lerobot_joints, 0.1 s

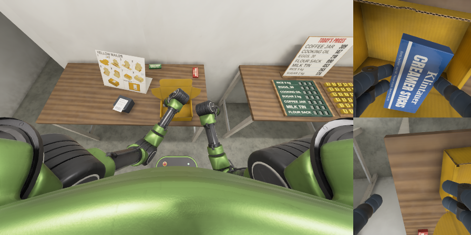R joints -14 -10 121 -44 -99 -80, 454 -214 167, 34 1 -94, -1 100 0, 77, tips 0 -48 146, 12 46 147, -12 46 146. L joints -33 11 94 -39 -109 -57, 529 27 143, 33 -9 -94, -7 99 -12, 52, tips 0 35 145, 12 -31 146, -12 -36 146. Torso joints 708. Base. Head 0 66. Camera 92 -1 910, 41 0 -91, 0 -100 0
{"right_j1.pos": -14.5, "right_j2.pos": -10.1, "right_j3.pos": 120.5, "right_j4.pos": -43.9, "right_j5.pos": -99.2, "right_j6.pos": -80.3, "right_grip.pos": 61, "right_thumb_x.pos": 0.0, "right_thumb_y.pos": -47.6, "right_thumb_z.pos": 145.7, "right_index_x.pos": 11.5, "right_index_y.pos": 46.3, "right_index_z.pos": 146.5, "right_middle_x.pos": -11.5, "right_middle_y.pos": 46.3, "right_middle_z.pos": 146.4, "left_j1.pos": -32.7, "left_j2.pos": 11.0, "left_j3.pos": 94.2, "left_j4.pos": -38.8, "left_j5.pos": -109.5, "left_j6.pos": -57.3, "left_grip.pos": 41, "left_thumb_x.pos": 0.0, "left_thumb_y.pos": 35.5, "left_thumb_z.pos": 145.1, "left_index_x.pos": 11.5, "left_index_y.pos": -30.9, "left_index_z.pos": 146.1, "left_middle_x.pos": -11.5, "left_middle_y.pos": -35.8, "left_middle_z.pos": 146.5, "t1.pos": 707.5, "forward.pos": 0.0, "left.pos": 0.0, "turn_left.pos": 0.0, "pan.pos": 0.0, "tilt.pos": 66.0}

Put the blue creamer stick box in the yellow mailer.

{"right_j1.pos": -14.5, "right_j2.pos": -10.0, "right_j3.pos": 120.5, "right_j4.pos": -43.9, "right_j5.pos": -99.1, "right_j6.pos": -80.3, "right_grip.pos": 61, "right_thumb_x.pos": 0.0, "right_thumb_y.pos": -47.9, "right_thumb_z.pos": 145.7, "right_index_x.pos": 11.5, "right_index_y.pos": 46.7, "right_index_z.pos": 146.5, "right_middle_x.pos": -11.5, "right_middle_y.pos": 46.5, "right_middle_z.pos": 146.2, "left_j1.pos": -36.4, "left_j2.pos": 17.1, "left_j3.pos": 78.8, "left_j4.pos": -40.9, "left_j5.pos": -109.8, "left_j6.pos": -51.3, "left_grip.pos": 29, "left_thumb_x.pos": 0.0, "left_thumb_y.pos": 27.1, "left_thumb_z.pos": 143.5, "left_index_x.pos": 11.5, "left_index_y.pos": -23.9, "left_index_z.pos": 145.1, "left_middle_x.pos": -11.5, "left_middle_y.pos": -29.2, "left_middle_z.pos": 145.6, "t1.pos": 707.5, "forward.pos": 0.0, "left.pos": -0.1, "turn_left.pos": 0.0, "pan.pos": 0.0, "tilt.pos": 66.0}
